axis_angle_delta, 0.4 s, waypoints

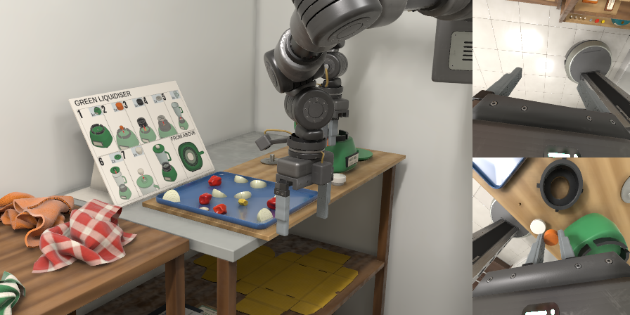R 413 -235 131, 0 1 -100, 77 -64 0, 27. L 321 400 134, 1 1 -100, -38 -93 -1, 110. Camera 76 1417 534, 33 -90 -26, -94 -35 1

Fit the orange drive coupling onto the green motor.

right position: 1.6 -8.8 3.4; rotation: -0.63 0.70 -0.34 0.3; gripper: 1.3
left position: 0.0 0.1 0.0
